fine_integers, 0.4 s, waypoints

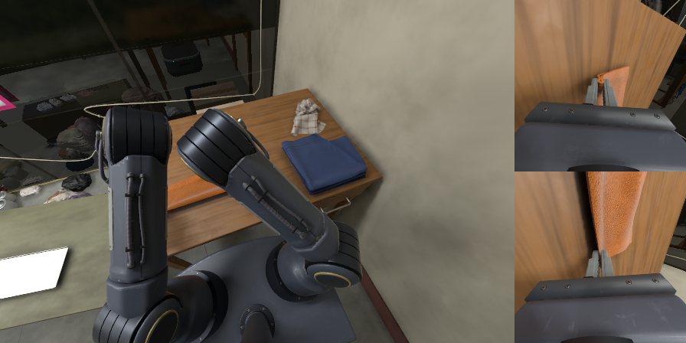R 421 -105 808, 61 3 -79, 79 5 61, 4. L 399 257 811, 61 4 -79, 79 5 61, 9. Base. Head -17 57. Camera 39 -20 1504, 51 -16 -84, -30 -96 0
42051,-10452,80850,17849,19069,6459,417,39875,25691,81083,17902,19023,6529,938,0,0,0,-3004,10005

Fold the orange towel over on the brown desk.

41830,-10505,80625,17859,19036,6580,0,39610,25698,80923,17906,19029,6517,439,-14,-13,1,-3002,10005
